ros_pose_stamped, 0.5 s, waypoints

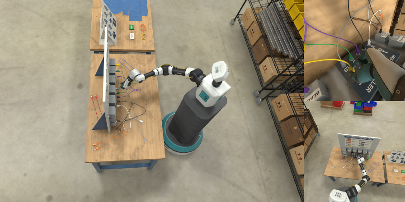R 498 -620 154, 37 -69 -62, 49 72 -50, 3, tips 16 33 124, 16 57 126, 7 45 63, -10 43 56, -22 42 51. Base. Camera 1114 273 1968, -37 -29 -88, -77 62 12
pose: {position: {x: 0.4978, y: -0.6199, z: 0.1542}, orientation: {x: 0.171, y: 0.885, z: -0.336, w: 0.275}}
gripper: {position: 0.0035}
thumb: {thumb_x: 0.0155, thumb_y: 0.0327, thumb_z: 0.1243}
index: {index_x: 0.0158, index_y: 0.0572, index_z: 0.1256}
middle: {middle_x: 0.0067, middle_y: 0.0452, middle_z: 0.0626}
ring: {ring_x: -0.0098, ring_y: 0.0425, ring_z: 0.0558}
little: {little_x: -0.0221, little_y: 0.0419, little_z: 0.0505}
base: {forward: 0.0000, left: 0.0000, turn_left: 0.000}

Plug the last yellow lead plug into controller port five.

pose: {position: {x: 0.5074, y: -0.6281, z: 0.1555}, orientation: {x: 0.164, y: 0.886, z: -0.333, w: 0.277}}
gripper: {position: 0.0000}
thumb: {thumb_x: 0.0165, thumb_y: 0.0467, thumb_z: 0.1203}
index: {index_x: 0.0177, index_y: 0.0427, index_z: 0.1199}
middle: {middle_x: 0.0066, middle_y: 0.0452, middle_z: 0.0625}
ring: {ring_x: -0.0099, ring_y: 0.0423, ring_z: 0.0561}
little: {little_x: -0.0218, little_y: 0.0420, little_z: 0.0505}
base: {forward: -0.0001, left: 0.0000, turn_left: 0.000}
